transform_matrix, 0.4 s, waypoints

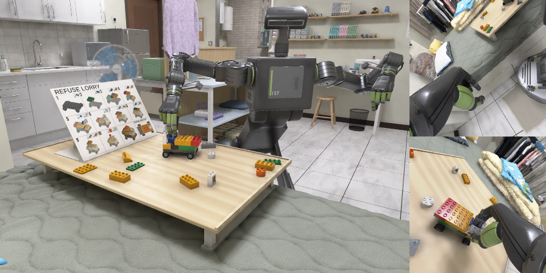R 232 -516 208, 3 -1 -100, 95 -32 3, 21, tips 15 28 125, 23 64 125, 7 65 126, -10 42 57, -22 41 52. L 234 358 275, -1 0 -100, -64 77 0, 6, tips 15 -32 125, 16 -62 125, 6 -43 75, -10 -40 66, -22 -39 60. Base. Camera 1380 -559 529, -95 14 -29, 14 99 0
right matrix: 0.318 0.948 0.030 0.232 0.948 -0.317 -0.006 -0.516 0.004 0.030 -1.000 0.208; gripper: 0.021; thumb: 0.015 0.028 0.125; index: 0.023 0.064 0.125; middle: 0.007 0.065 0.126; ring: -0.010 0.042 0.057; little: -0.022 0.041 0.052
left matrix: -0.765 -0.644 -0.005 0.234 -0.644 0.765 0.001 0.358 0.004 0.004 -1.000 0.275; gripper: 0.006; thumb: 0.015 -0.032 0.125; index: 0.016 -0.062 0.125; middle: 0.006 -0.043 0.075; ring: -0.010 -0.040 0.066; little: -0.022 -0.039 0.060
base: 0.000 0.000 0.000

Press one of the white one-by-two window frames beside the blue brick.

right matrix: 0.319 0.948 0.022 0.226 0.948 -0.319 -0.004 -0.515 0.003 0.023 -1.000 0.229; gripper: 0.002; thumb: 0.017 0.045 0.120; index: 0.022 0.057 0.123; middle: 0.006 0.057 0.123; ring: -0.010 0.040 0.064; little: -0.021 0.039 0.057
left matrix: -0.765 -0.644 -0.005 0.234 -0.644 0.765 -0.001 0.358 0.005 0.003 -1.000 0.275; thumb: 0.014 -0.032 0.125; index: 0.015 -0.063 0.125; little: -0.021 -0.039 0.060
